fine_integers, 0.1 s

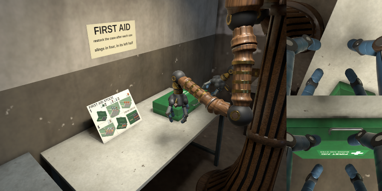R 373 -302 1007, 63 -7 -77, 62 64 45, 80, tips 0 -50 179, 50 0 179, 0 50 179, -50 0 178. L 382 265 1019, 0 0 -100, 43 90 -1, 80, tips 0 50 179, 50 0 179, 0 -50 179, -50 0 179. Base. Camera -126 1296 1678, 56 -73 -40, -81 -59 -5
37268,-30245,100722,10745,22305,2942,7997,0,-4989,17901,4980,4,17888,16,4968,17878,-4978,-46,17844,38199,26474,101906,-6943,-30618,87,7994,0,4984,17902,4972,-20,17865,-4,-4970,17882,-4969,-13,17889,0,0,0

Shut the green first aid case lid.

36932,-30966,102241,11018,22849,2750,8000,0,-4996,17899,4988,4,17881,16,4977,17872,-4987,-46,17838,38206,26465,101901,-6942,-30611,84,8041,0,5007,17896,5014,-20,17853,-4,-5020,17836,-5021,-13,17843,-8,-15,-2
